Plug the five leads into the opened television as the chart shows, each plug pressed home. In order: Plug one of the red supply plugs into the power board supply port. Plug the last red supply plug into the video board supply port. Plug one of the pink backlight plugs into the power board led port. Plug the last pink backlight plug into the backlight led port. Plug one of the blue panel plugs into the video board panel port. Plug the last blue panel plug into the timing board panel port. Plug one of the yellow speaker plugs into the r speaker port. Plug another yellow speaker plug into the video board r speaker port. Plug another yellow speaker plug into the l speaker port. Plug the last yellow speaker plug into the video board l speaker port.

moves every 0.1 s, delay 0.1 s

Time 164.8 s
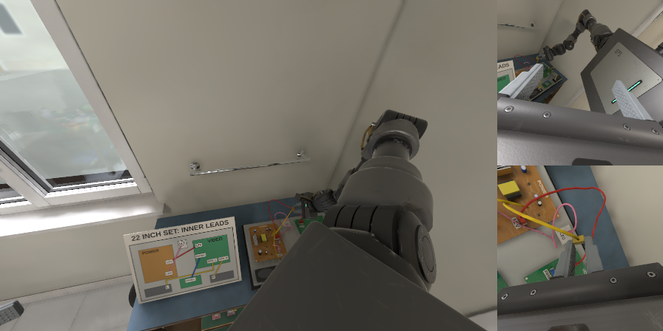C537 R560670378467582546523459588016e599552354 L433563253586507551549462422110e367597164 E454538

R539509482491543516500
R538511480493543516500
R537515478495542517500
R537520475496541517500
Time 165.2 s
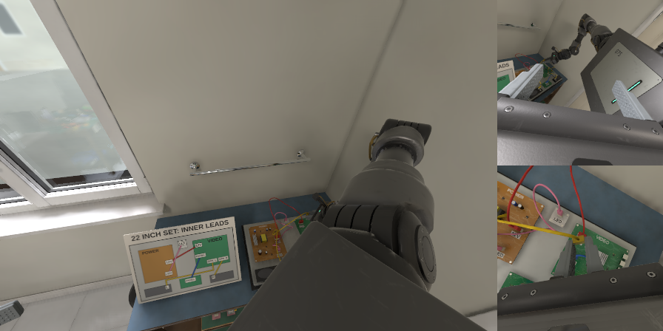C537 R578675369479581555581482556016e605559349 L433563253586507551549462422110e367597164 E454538

R534526475498537516500
R530531475499532514500
R522534479500522510500
R515534484500513506500
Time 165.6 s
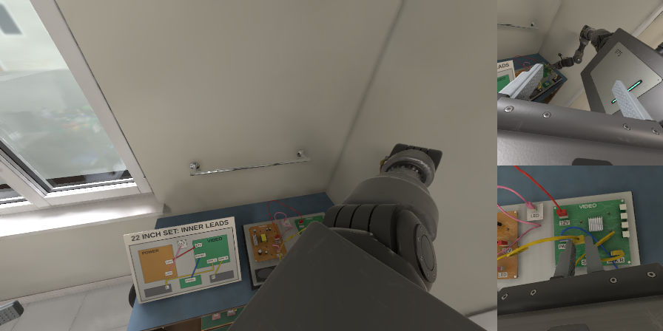C537 R588686360488579560597498523016e613574338 L433563253586507551550462422110e367597164 E454538

R507528491
R503522496500502500500
R501512499
R500505500500500500500
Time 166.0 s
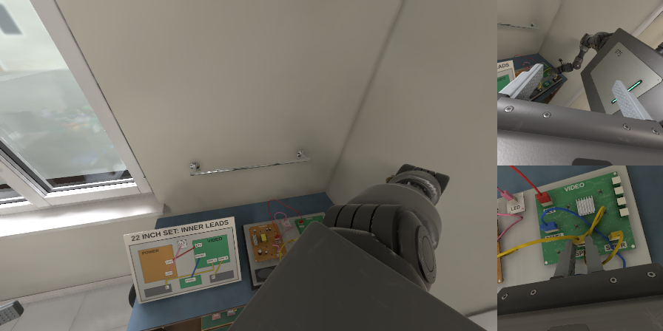C537 R590696358489579561598500517016e615583331 L433563253586507551550462422110e367597164 E454538

hold
hold
R500499500
hold
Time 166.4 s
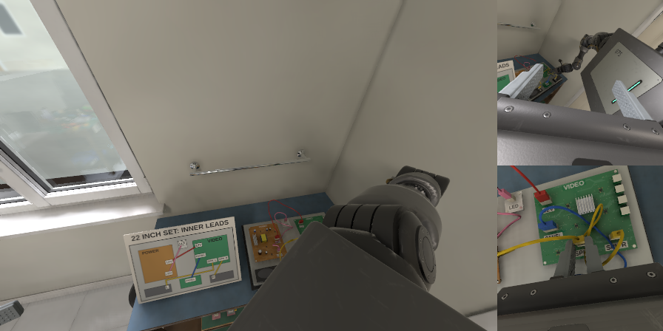C537 R590695358489579561598500518016e615583332 L433563253586507551549462422110e367597164 E454538

hold
hold
hold
hold
R503499497
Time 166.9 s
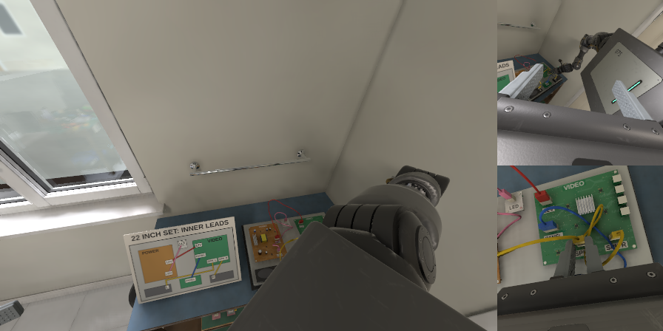C537 R590695358489579561598500518016e615583332 L433563253586507551549462422110e367597164 E454538

R507499493500500499500
R510501490
R510503489
R509505491
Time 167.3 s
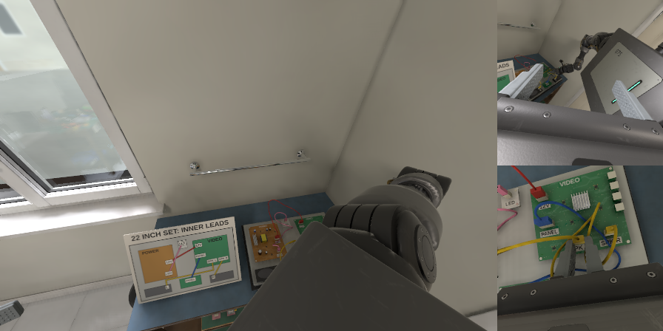C537 R593696355490579561598499518016e616583330 L433563253586507551549462422110e367597164 E454538

R506506494
R500506500
R495504505
R492502509
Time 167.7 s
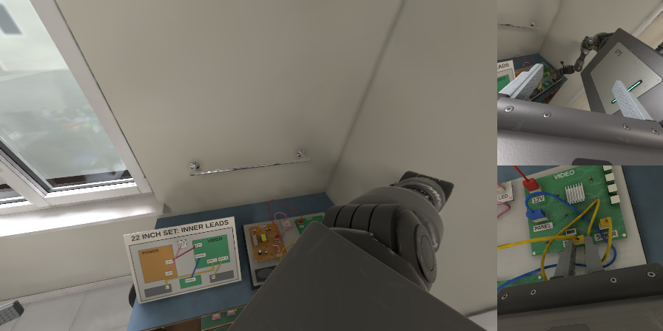C537 R593698354490579561598499518016e616585328 L433563253586507551549462422110e367597164 E454538

R491501510
R491499510
R493498508
R496498504
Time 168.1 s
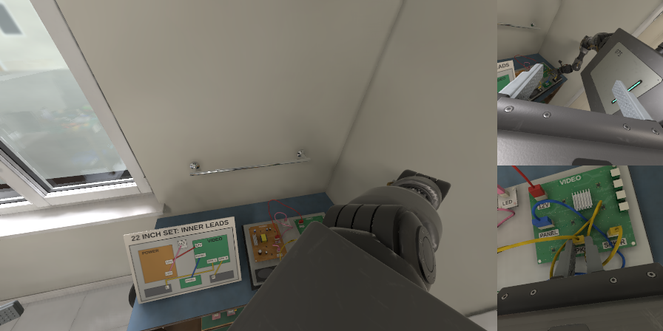C537 R590698358490579561598499518016e615585330 L433563253586507551549462422110e367597164 E454538

R498499501
hold
hold
R502501500
R503502500
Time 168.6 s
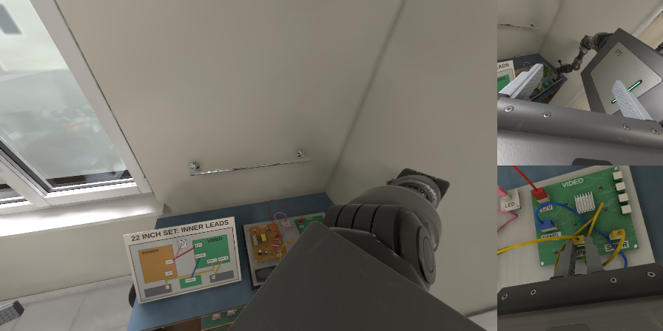C537 R590698358490579561598499518016e615585330 L433563253586507551549462422110e367597164 E454538

R503503500
R501503500
R499502500
R497501500
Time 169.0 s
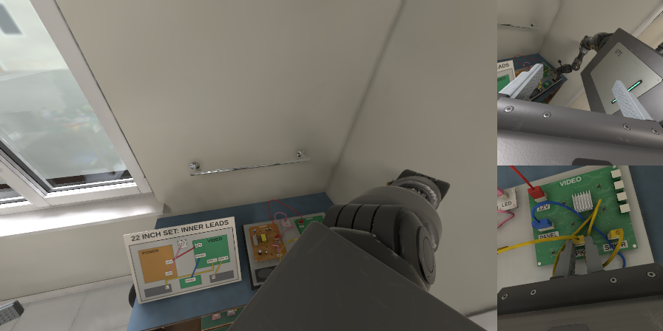C537 R590699358490579561598499518016e615585330 L433563253586507551549462422110e367597164 E454538

R497501500
R498503500
R500505499
R500507499
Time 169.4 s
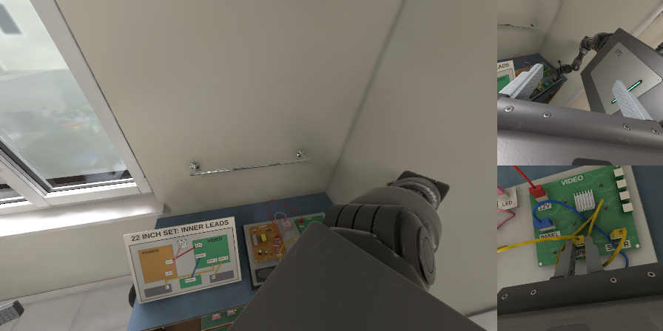C537 R590700358490578561598499518016e615587329 L433563253586507551549462422110e367597164 E454538

R500509499
R500510500
R501509500
R501506500
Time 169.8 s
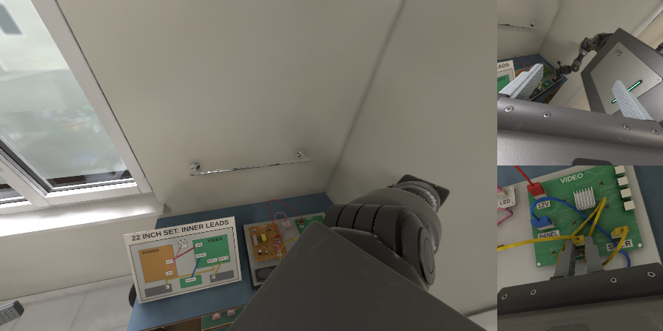C537 R590701359490578562598499517016e616589329 L433563253586507551549462422110e367597165 E454538

R501504500
R501501500
R501500500
hold
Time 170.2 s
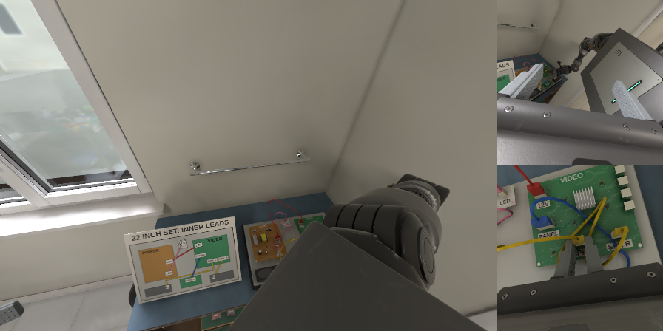C538 R590701358489579561598500518016e615587328 L433563253586507551550462422110e367597164 E454538

R500499500
hold
hold
R500499500500500500528
hold
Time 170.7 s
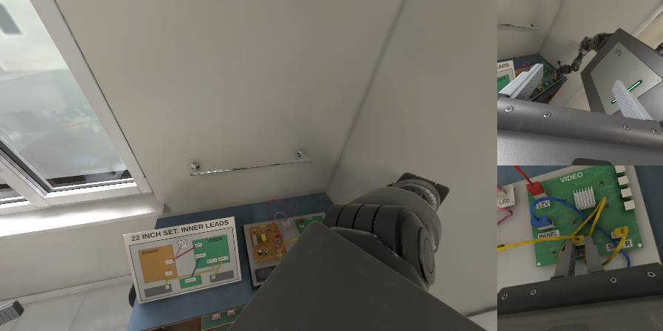C537 R590701358490579561598499518016e615587329 L433563253586507551549462422110e367597164 E454538

hold
R500500499
hold
hold
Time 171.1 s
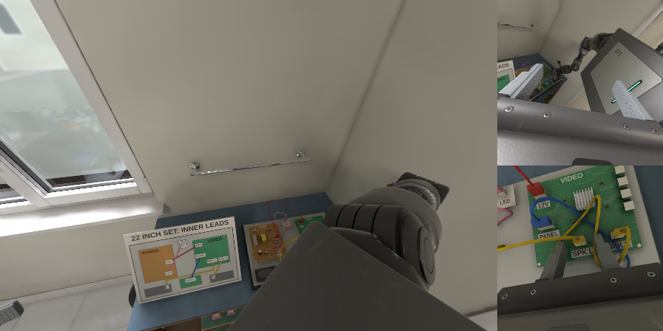C537 R590701358490579561598499518044e615587329 L433563253586507551549462422110e367597164 E454538

R501499499
R501492494
R502483487
R503474481
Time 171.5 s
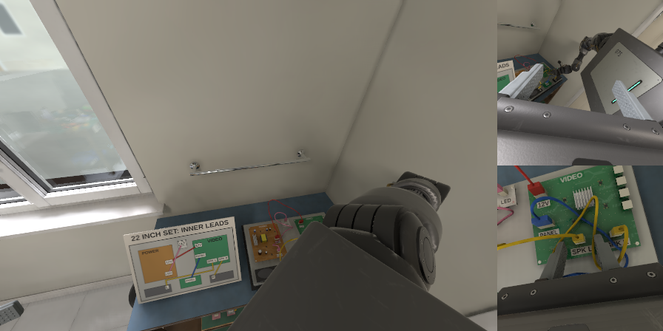C538 R590698356490579561598499518044e616585329 L433563253586507551549462422110e367597164 E454538

R503468478
R497459480498497499500
R489454483496493499500
R478457482492485498500
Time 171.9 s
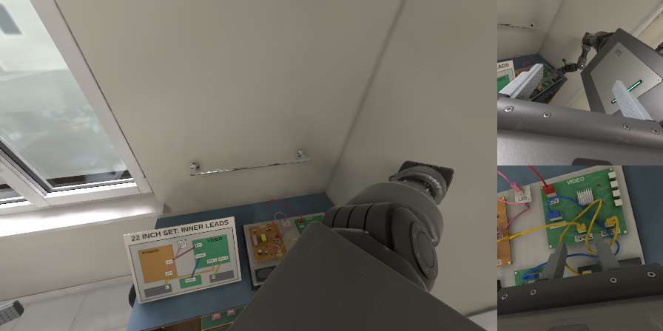C537 R588680347487582556597499524044e615574335 L433563253586507551549462422110e367597164 E454538

R472464478491478498500
R471473474495477501500
R475480470500480505500
R482485470504486506500
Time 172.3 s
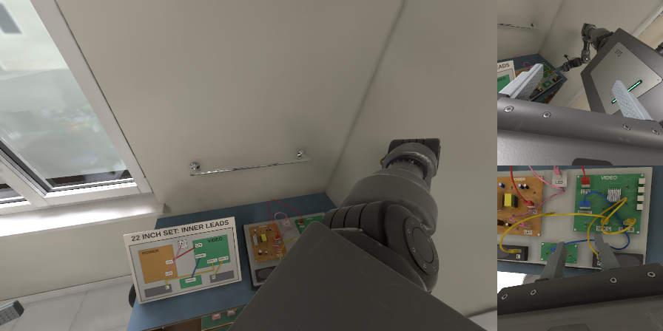C538 R579671337473585546588502548044e612565341 L433563253586507551549462422110e367597164 E454538

R488487474506491506500
R493489481505496505500
R495491488504498503500
R497494494
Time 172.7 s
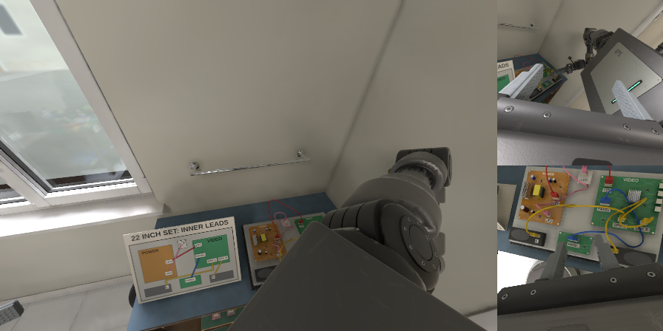C537 R575666330464580549583504555044e615569336 L433563253586507551550462422110e367597164 E454538

hold
hold
hold
hold
hold
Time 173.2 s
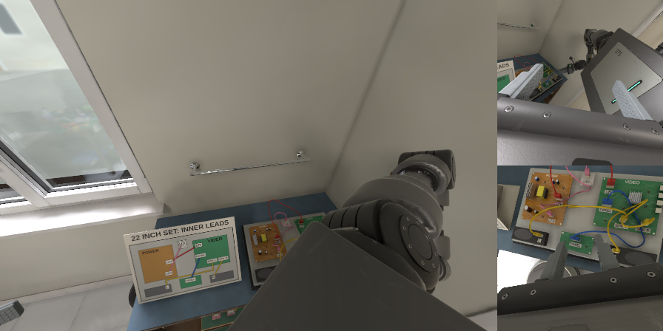C537 R575666329464579549583503555044e616570335 L433563253586507551549462422110e367597164 E454538

hold
hold
hold
hold
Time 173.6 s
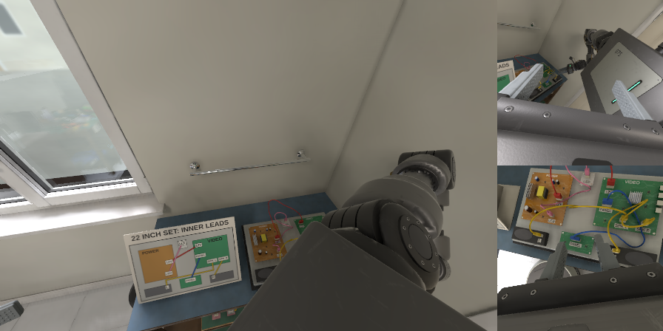C537 R575665329464579549583503555044e616570335 L433563253586507551549462422110e367597164 E454538

hold
hold
hold
hold
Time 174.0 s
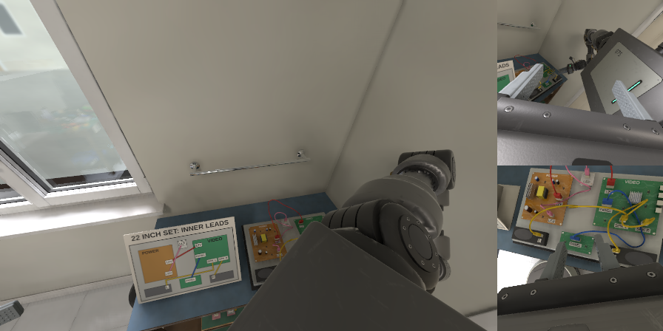C537 R575666329464579549583503555044e616570335 L433563253586507551550462422110e367597164 E454538

done
